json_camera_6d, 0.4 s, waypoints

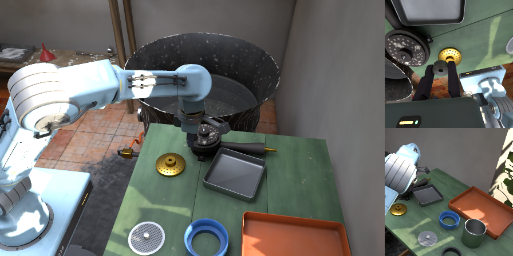R -3 37 893, 0 74 67, -24 65 -72, 28. Camera 759, 0 -74 -67
{"arm": {"position": [-0.003, 0.037, 0.893], "rotation": [0.972, 0.158, -0.175, -0.236, 0.649, -0.723], "gripper": 0.028}}

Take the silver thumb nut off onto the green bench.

{"arm": {"position": [-0.029, 0.101, 0.869], "rotation": [0.929, 0.247, -0.274, -0.369, 0.621, -0.692], "gripper": 0.000}}
